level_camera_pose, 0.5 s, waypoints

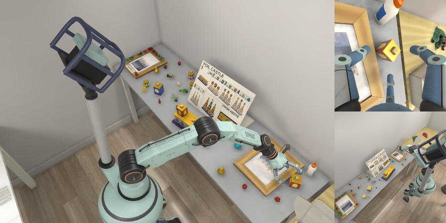R 501 1386 716, 62 71 -33, -9 -36 -93, 98, tips 0 -57 146, 49 29 146, -50 29 147. Base. Camera 1474, -8 75 65, 99 10 0
R625847429562571467491464407098t500500500i500500500m500500500 B500500500

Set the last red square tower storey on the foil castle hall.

R627848428562571467490465407079t500509500i492495500m508496500
